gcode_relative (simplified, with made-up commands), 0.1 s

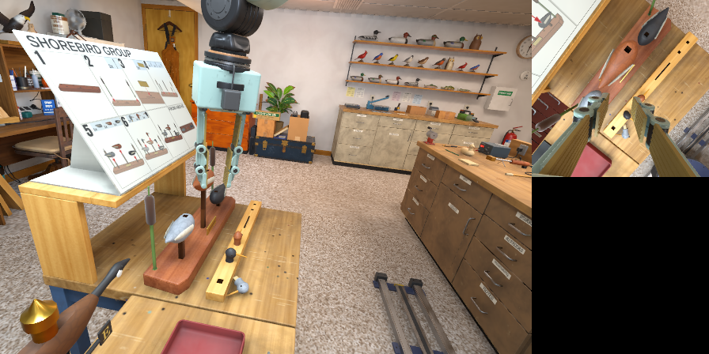R 972 -330 1019, 9 -5 -99, -84 -53 -5, 44. Camera 780 215 1254, 12 -92 -37, -98 -17 9

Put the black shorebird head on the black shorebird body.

G91 G1 X-12.3 Y7.9 Z-10.5 A-0.8 B-0.6 C6.5 S38.8
